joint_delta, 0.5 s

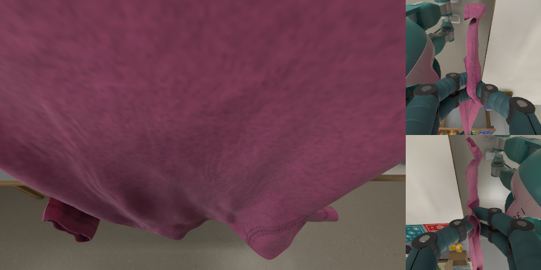R joints 105 90 -73 141 -55 64 71, 258 -136 1105, 0 42 -91, -100 0 0, 0, tips 0 -5 142, 12 7 145, -12 8 145. L joints 115 95 -86 141 -53 61 65, 262 150 1109, 1 -43 -90, 100 0 1, 0, tips 0 5 143, 12 -7 146, -12 -7 145. Torso joints 489. Base. Head 0 45. Camera 189 0 1049, 71 0 -71, 0 -100 0

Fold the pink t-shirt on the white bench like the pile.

R441479467513434461501500t500510495i500491496m500491496 L442477471514437462503500t500489494i500510495m500508496 B500500500 E500500
